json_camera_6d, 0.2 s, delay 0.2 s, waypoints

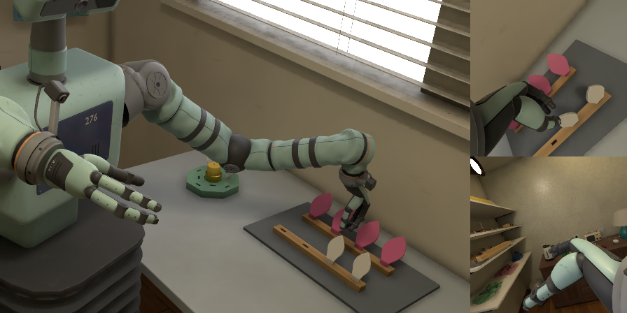R -108 45 776, 87 32 39, 30 30 -91, 81, tips 13 -10 103, 18 89 104, 3 90 105. L 263 162 1541, -41 90 15, -65 -18 -74, 15, tips 12 -26 105, 18 -53 105, 3 -53 105. Base. Camera 937, 9 -89 -46
{"right": {"position": [-0.108, 0.045, 0.776], "rotation": [0.404, -0.899, -0.167, 0.296, 0.302, -0.906], "gripper": 0.081, "thumb": [0.013, -0.010, 0.103], "index": [0.018, 0.089, 0.104], "middle": [0.003, 0.090, 0.105]}, "left": {"position": [0.263, 0.162, 1.541], "rotation": [0.635, 0.398, -0.662, -0.653, -0.181, -0.735], "gripper": 0.015, "thumb": [0.012, -0.026, 0.105], "index": [0.018, -0.053, 0.105], "middle": [0.003, -0.053, 0.105]}, "base": [0.000, 0.000, 0.000]}

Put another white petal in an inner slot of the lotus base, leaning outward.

{"right": {"position": [-0.108, 0.045, 0.776], "rotation": [0.406, -0.899, -0.167, 0.294, 0.301, -0.907], "gripper": 0.081, "thumb": [0.013, -0.010, 0.103], "index": [0.018, 0.089, 0.104], "middle": [0.003, 0.090, 0.105]}, "left": {"position": [0.248, 0.197, 1.548], "rotation": [0.635, 0.399, -0.662, -0.653, -0.181, -0.735], "gripper": 0.015, "thumb": [0.012, -0.026, 0.105], "index": [0.018, -0.053, 0.105], "middle": [0.003, -0.053, 0.105]}, "base": [0.000, 0.000, 0.000]}
